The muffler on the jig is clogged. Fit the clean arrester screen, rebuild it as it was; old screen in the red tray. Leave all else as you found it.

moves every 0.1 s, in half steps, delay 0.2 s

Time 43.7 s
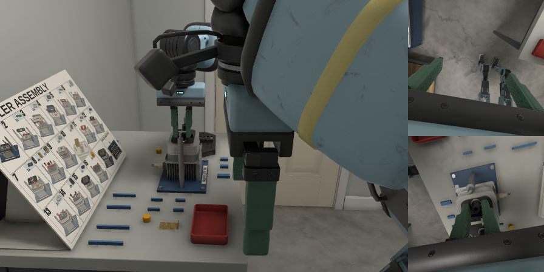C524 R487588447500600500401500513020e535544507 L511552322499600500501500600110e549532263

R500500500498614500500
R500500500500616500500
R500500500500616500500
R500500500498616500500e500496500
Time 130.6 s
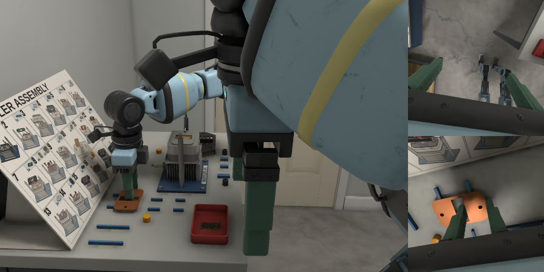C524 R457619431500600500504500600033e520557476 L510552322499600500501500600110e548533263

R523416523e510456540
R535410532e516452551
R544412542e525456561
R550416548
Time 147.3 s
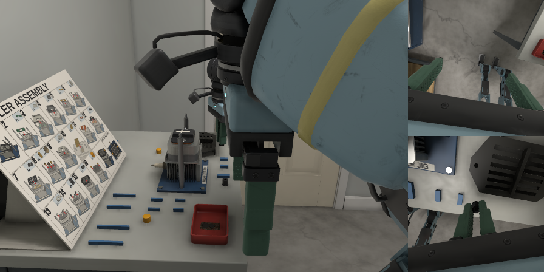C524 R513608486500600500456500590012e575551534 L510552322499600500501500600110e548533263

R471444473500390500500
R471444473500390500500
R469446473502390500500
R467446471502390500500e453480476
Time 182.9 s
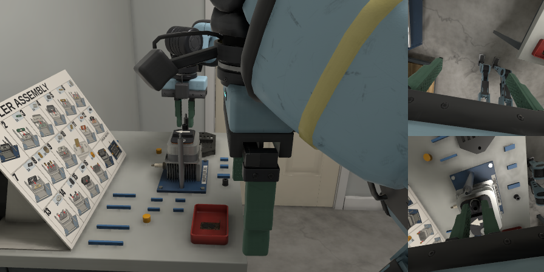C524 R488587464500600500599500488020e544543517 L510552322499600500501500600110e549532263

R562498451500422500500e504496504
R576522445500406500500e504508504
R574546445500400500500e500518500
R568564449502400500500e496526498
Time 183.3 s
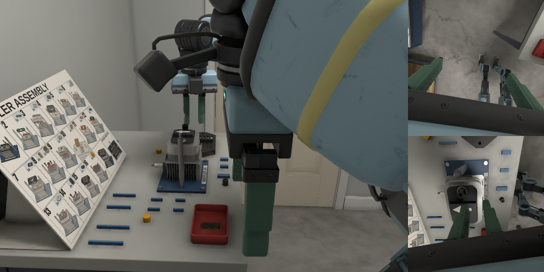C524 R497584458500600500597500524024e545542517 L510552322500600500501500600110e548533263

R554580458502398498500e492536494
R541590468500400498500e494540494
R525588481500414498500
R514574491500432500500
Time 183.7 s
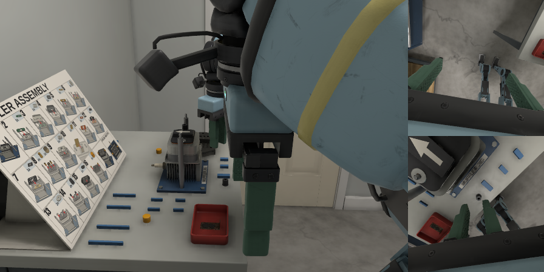C524 R511596447500600501554500584024e544547517 L511552322499600500501500600110e548533263

R506548496500460500500
R502526498
hold
hold
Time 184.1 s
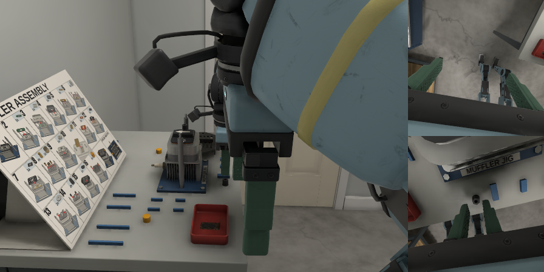C524 R515612444500600500507500600024e544554516 L510552322499600500501500600110e548533263

hold
R498516502
R498530502500502500500
R500530502
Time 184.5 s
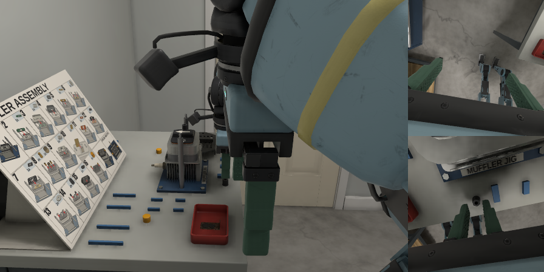C524 R515613444500600500506500600024e544555516 L511552322499600500501500600110e548533263

R500518500
hold
R500502500
R500500500500500500476
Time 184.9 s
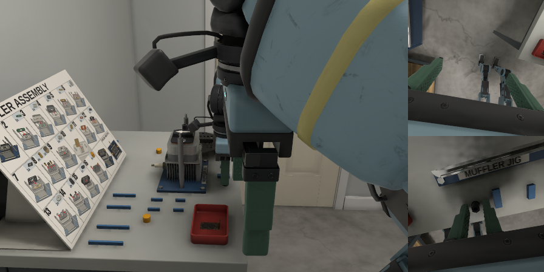C524 R515618445500600500507500600024e544558516 L510552322499600500501500600110e548533263

hold
hold
hold
hold
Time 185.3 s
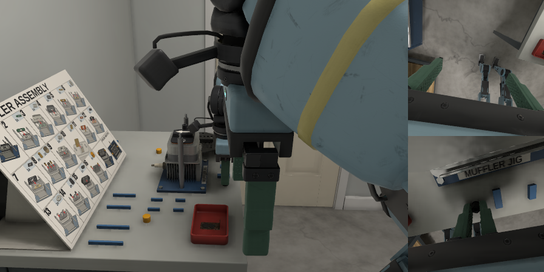C524 R515619444500600500507500600013e544558516 L511552322499600500501500600110e548533263

hold
R500492500
R500484500500496500500
R500476500500472500500
R500468500500442500500e500478502
R500458500500414500500e500472504
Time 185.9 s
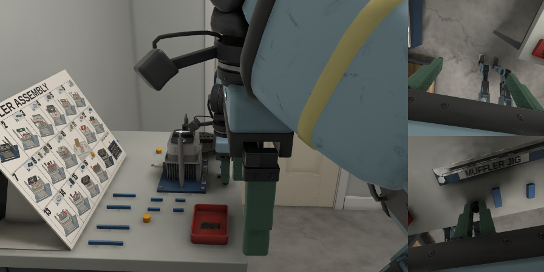C524 R515617444500600500507500600012e544557516 L510552322499600500501500600110e548533263

R500452500500398500500e498472500
R498448500502392500500e498474502
R494444500502388500500e496472498
R488448501500388500500e496476496
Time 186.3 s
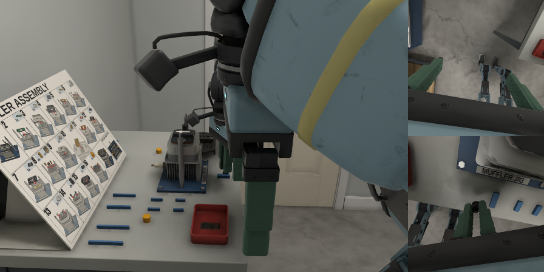C524 R515609445500600500451500587012e544552517 L511552322500600500501500600110e548533263

R480450501500390500500e494480494
R474454503500392500500e494480494
R470458503502392500500
R466460504502394502500
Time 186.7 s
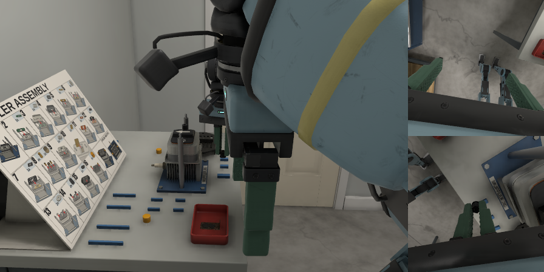C524 R512597445500600500403500523012e543547516 L511552322499600500501500600110e548533263

R464464504500394502500
R460468504500394500500e487486487
R456472506502394500500
R454474504502396502500
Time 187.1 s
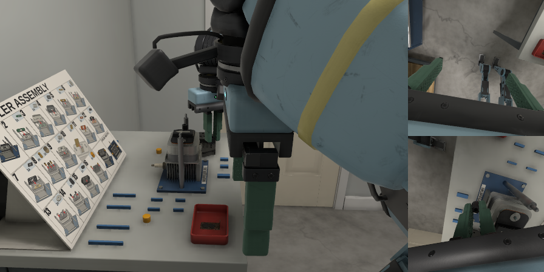C524 R505589445500600500415500447012e541544514 L511552322499600500501500600110e549533263

R454478504500398502500
R456484506500398500500
R458492506500396500500e485496483
R464500504500400502500e487496485
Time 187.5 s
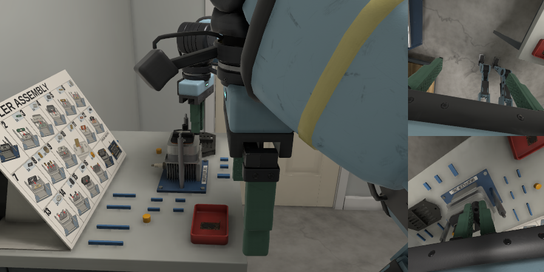C524 R496583446500600500476500403012e537543510 L510552322499600500501500600110e549532263

R476506503500414502500e492502490
R486512501500438502500
R494516500500468500500
R498512500
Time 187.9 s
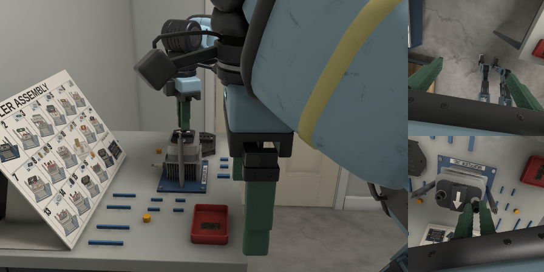C524 R488582447500600500545500411012e535543507 L510552322499600500501500600110e549532263

hold
hold
hold
R502504500
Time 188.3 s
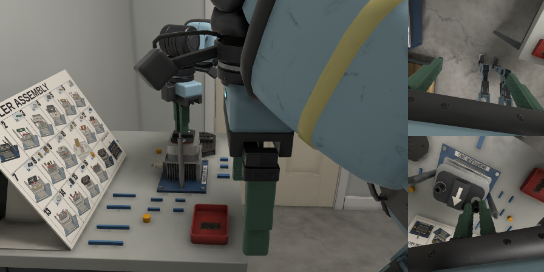C524 R487585447500600500557500418012e535544507 L510552322499600500501500600110e549533263

R502508500
R500512500
R500512500
R500510500
hold
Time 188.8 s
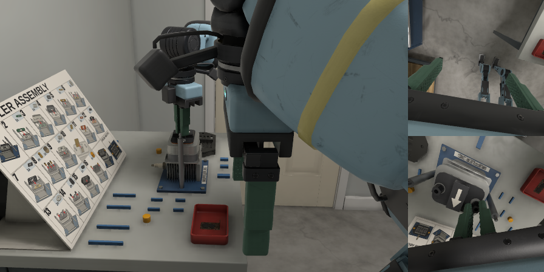C524 R488586447500600500557500418012e535545507 L511552322499600500501500600110e548533263

hold
R500502500500548500500
R500502500500596500500e502496502
R500502500500616500500
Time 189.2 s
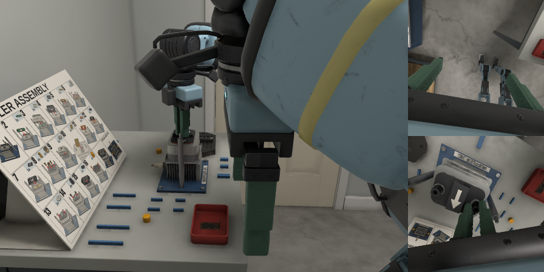C524 R488587447500600500554500416012e535545507 L511552322499600500501500600110e548533263

R500502500500618500500
R500502500500618500500e500498500
R500502502498618500500
R500502502498618500500
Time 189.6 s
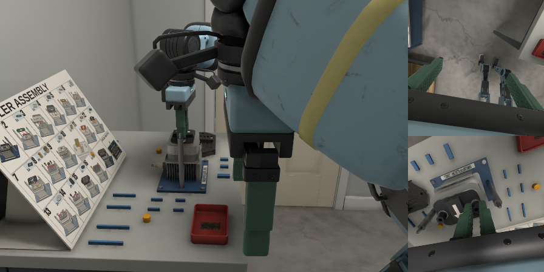C524 R488587447500600500473500404012e535545507 L511552322499600500501500600110e549532263

R500502502500618500500e500496500
R500502502500620500500
R500502502500620500500
R502502502500618500500e500496500
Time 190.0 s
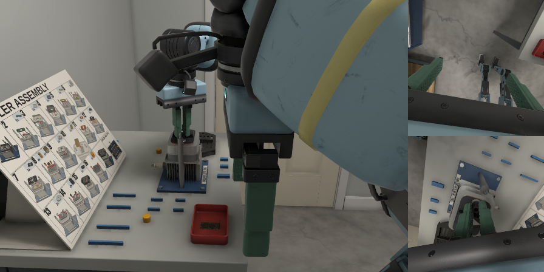C524 R487587447500600500414500449012e535544507 L511552322499600500501500600110e549532263

R502502502498618500500
R502502502498618498500
R502502502498618498500e502494502
R502502502500618498500
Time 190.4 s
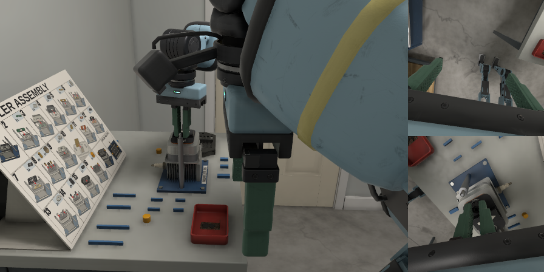C524 R487587447499600500406499535012e535544507 L510552322499600500501500600110e549533263

R502502502500618498500
R504502502498618498500e500496500
R504502502498616500500
R504502502498616498500
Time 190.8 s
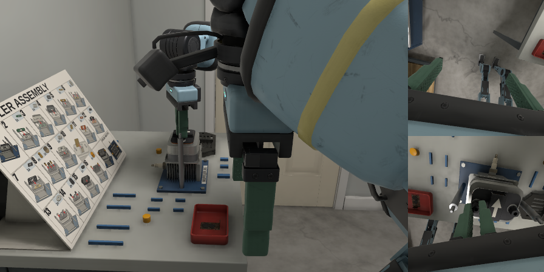C524 R487587447500600500477500597012e535543507 L510552322499600500501500600110e549532263

R504502500498618498500
R504502500498620498500e502494502
R504502500498618498500
R504502500498618498500
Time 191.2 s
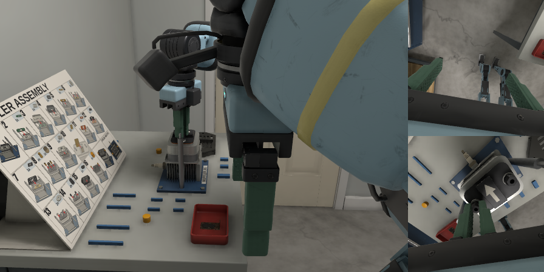C524 R487587447499600500559500580012e535543507 L510552322499600500501500600110e548533263

R502500500498616498500e502496502
R502500500498606500500
R502500500500592500500
R502500500500566500500
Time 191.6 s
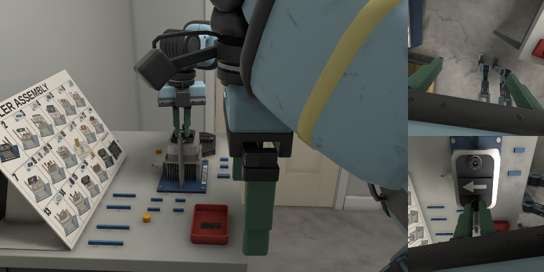C524 R487587447500600500599500517012e535541507 L510552322499600500501500600110e548533263

R502500500500540500515
R502500500500518500508
hold
hold
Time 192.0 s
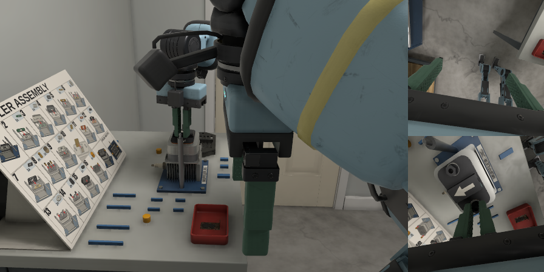C524 R487587447500600500594500465012e535541507 L510552322499600500501500600110e548533263

R500500500500500500500
hold
hold
hold
R500500500500452500500e502496502
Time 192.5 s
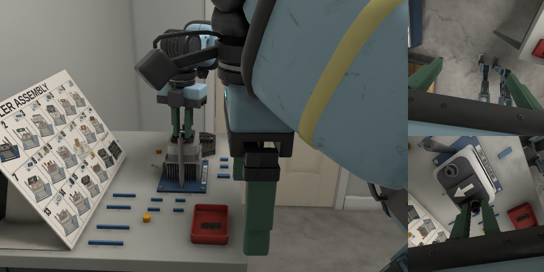C524 R488587447500600500593500464020e535541507 L511552322499600500501500600110e549533263

R500500498500404500500
R500500500500386500500
R500500500502386500500e500502500
R500500500502384500500
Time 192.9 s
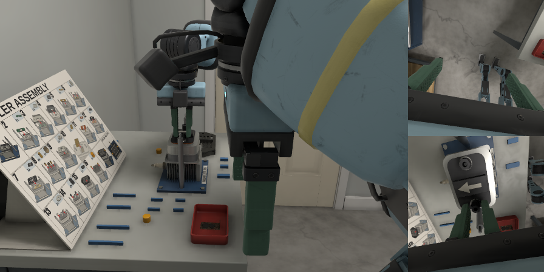C524 R488587447500600500600500508020e536541507 L511552322499600500501500600110e549533263

R500500498500384500500
R500500500500386500500e498502498
R500500502502386500500
R500500500502384500500
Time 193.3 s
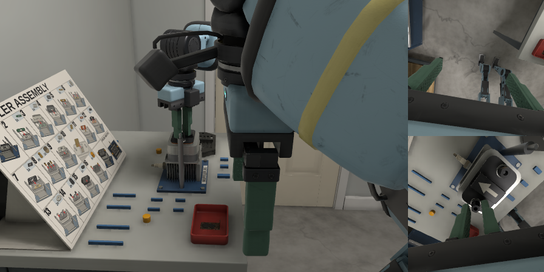C524 R488588447500600500559500580020e535542507 L511552322499600500501500600110e549532263

R500500500500384500500e500502500
R500500500500386500500
R500500500500384500500
R500500500502384500500
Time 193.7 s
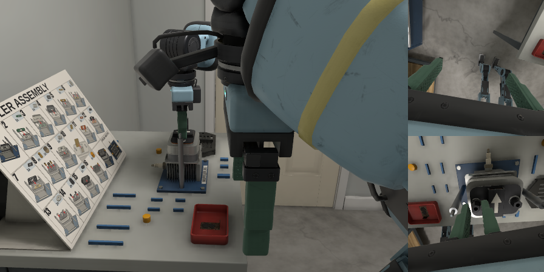C524 R487587447500600500479500598020e535543507 L510552322499600500501500600110e549532263

R500500500502386502500e500498500
R500500500500386500500
R500500500500384500500
R500500500502384500500e500502500
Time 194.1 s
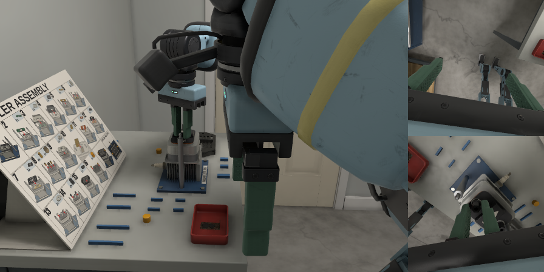C524 R487587447500600500412500548020e535543507 L510552322499600500501500600110e549533263

R500500500502384502500
R500500500500384500500
R500500500500386500500e500500500
R500500500502386500500
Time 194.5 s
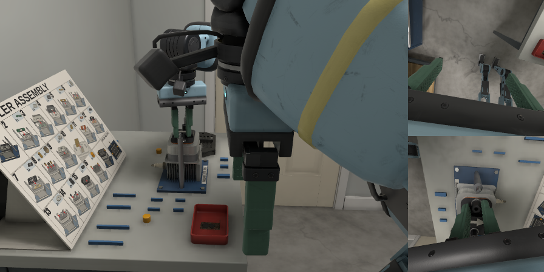C524 R488587447500600500406500465020e535544507 L511552322499600500501500600110e549532263

R500500500502384502500
R500502500500384500500
R500500500500386500500e500496500
R500500500500388500480
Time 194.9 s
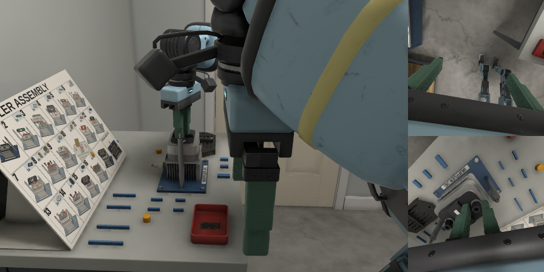C524 R488587447500600500465500406020e535545507 L511552322499600500501500600110e549532263

R500498500500422502500
R500500500500468500500
R500500500
hold
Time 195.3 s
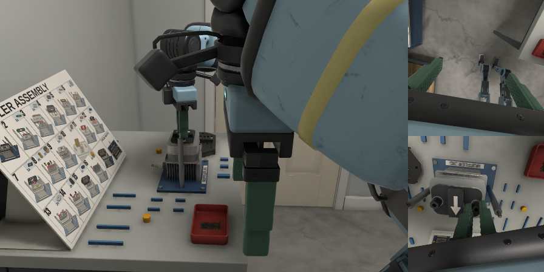C524 R488587447500600500530500405012e535545507 L511552322499600500501500600110e549533263

hold
R500500500500548500500
R500500500500596500500
R500500500500614500500e500494500
R500500500500614500500
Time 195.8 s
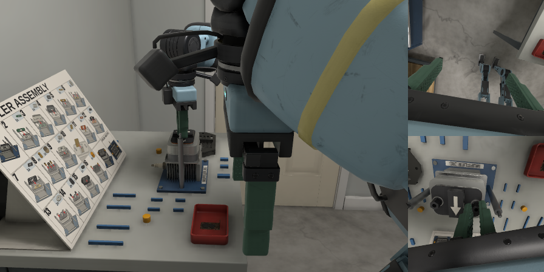C524 R488587447500600500517500402012e535545507 L511552322499600500501500600110e549533263

R500500500498616500500
R500500502498616500500e502496502
R500500502498616500500
R500500502498616500500
